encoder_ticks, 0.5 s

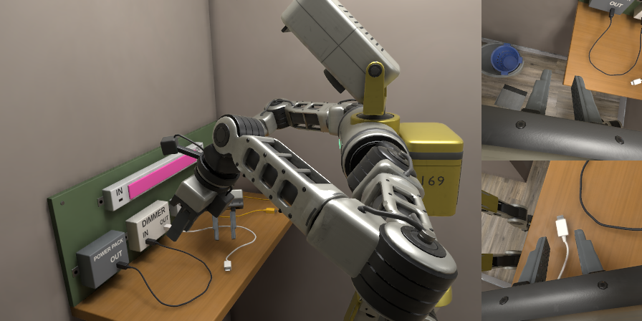R joints 88 39 -107 101 -64 49 -57, 408 -48 79, -14 56 -82, 97 24 0, 34. L joints 126 91 -100 132 -89 79 29, 388 317 290, 56 -14 -82, -24 -97 0, 28. Torso joints 448. Base. Camera 147 926 614, 20 -93 -31, -98 -19 -5
3055,2497,827,3194,1316,2606,1396,34,3479,3080,914,3547,1030,2941,2377,28,448,0,0,2048

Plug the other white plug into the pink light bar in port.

3028,2468,812,3185,1286,2567,1418,34,3479,3080,914,3547,1030,2941,2377,28,448,0,0,2048
